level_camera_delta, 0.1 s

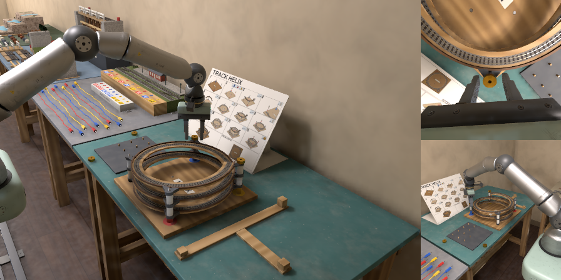R -42 578 1186, 0 100 0, -100 0 2, 42. Base. Camera 691, 1 45 89, 100 -3 0

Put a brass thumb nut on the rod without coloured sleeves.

R500496500500501500500 B500500500
